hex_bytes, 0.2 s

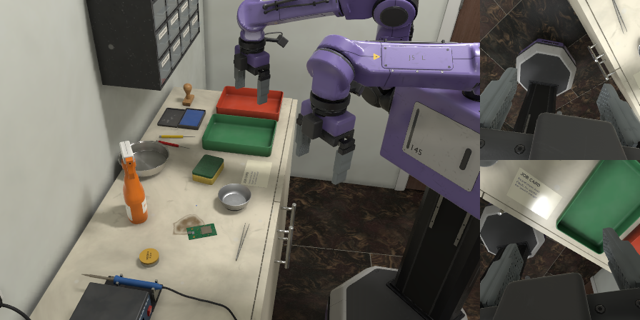R 36 612 1110, 0 100 0, -57 0 82, 94. L 162 542 703, 0 100 0, -57 0 82, 94. Camera 854, 1 61 79, 100 -1 0

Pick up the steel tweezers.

8008008008008008006CF800800800800800800000
